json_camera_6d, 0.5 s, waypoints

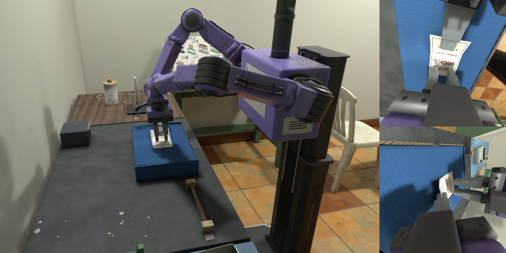R -126 19 1243, 16 87 -46, 12 -48 -87, 0. L -111 42 1179, 2 91 42, 98 -10 18, 24. Base. Camera 626, 0 -91 -42
{"right": {"position": [-0.126, 0.019, 1.243], "rotation": [0.979, -0.087, 0.185, 0.122, -0.478, -0.870], "gripper": 0.000}, "left": {"position": [-0.111, 0.042, 1.179], "rotation": [-0.201, -0.406, 0.892, 0.980, -0.097, 0.176], "gripper": 0.024}, "base": [0.000, 0.000, 0.000]}

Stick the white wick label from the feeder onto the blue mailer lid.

{"right": {"position": [-0.126, 0.022, 1.244], "rotation": [0.979, -0.085, 0.184, 0.122, -0.476, -0.871], "gripper": 0.000}, "left": {"position": [-0.112, 0.053, 1.193], "rotation": [-0.200, -0.410, 0.890, 0.980, -0.094, 0.177], "gripper": 0.024}, "base": [0.000, 0.000, 0.000]}
